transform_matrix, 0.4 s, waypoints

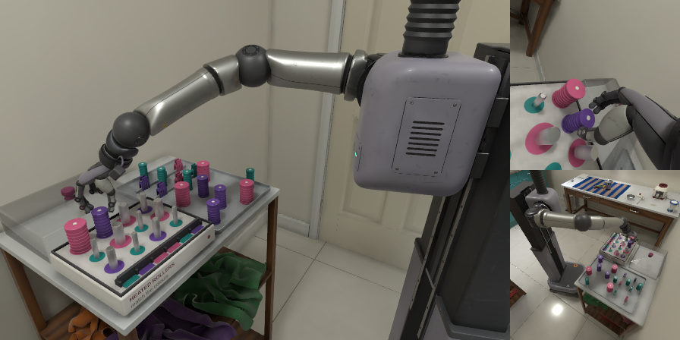R 649 32 123, -1 1 -100, 99 13 -1, 35, tips 12 16 105, 20 64 105, 6 63 105, -8 34 56. Base. Camera 201 563 521, 17 -88 -45, -98 -19 1
matrix: -0.131 0.991 -0.010 0.649 0.991 0.131 0.009 0.032 0.010 -0.009 -1.000 0.123; gripper: 0.035; thumb: 0.012 0.016 0.105; index: 0.020 0.064 0.105; middle: 0.006 0.063 0.105; ring: -0.008 0.034 0.056
base: 0.000 0.000 0.000

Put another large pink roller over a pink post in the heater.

matrix: -0.131 0.991 -0.006 0.619 0.991 0.131 0.002 -0.039 0.003 -0.006 -1.000 0.145; gripper: 0.046; thumb: 0.012 0.010 0.105; index: 0.020 0.069 0.105; middle: 0.006 0.068 0.105; ring: -0.008 0.034 0.055
